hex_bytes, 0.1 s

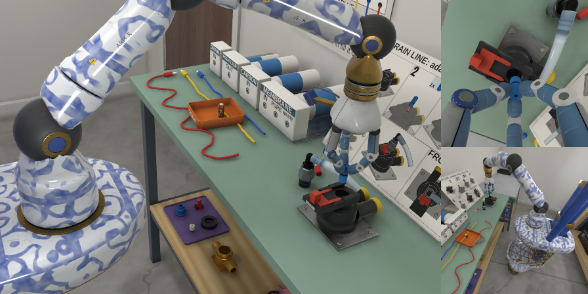R 255 534 780, 0 100 0, 90 0 44, 10, tips 0 -12 146, 13 7 146, -11 6 146. Base. Camera 674, 2 54 84, 100 -3 0

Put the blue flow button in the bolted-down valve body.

7F9802804800800800FFF8007E881081D81B81A7E880F813800800800
